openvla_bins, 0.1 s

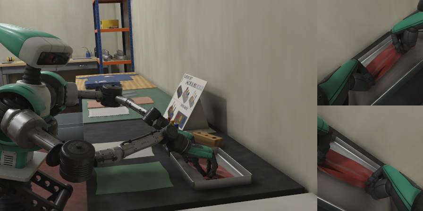R 172 239 1392, 26 91 31, 94 -31 13, 0, tips 16 37 124, 21 52 126, 4 51 125, -13 50 122, -28 53 109. L 119 209 1540, 24 97 4, -97 23 4, 0, tips 15 -39 125, 18 -53 126, 4 -49 126, -13 -47 121, -27 -49 109. Base. Camera 526, -5 -98 -19

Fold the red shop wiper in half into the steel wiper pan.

129 128 128 128 128 128 1 128 129 127 128 128 128 128 128 128 128 128 128 128 128 128 128 128 128 128 128 128 0 128 128 128 128 128 128 128 128 128 128 128 128 128 128 128 128 128 128
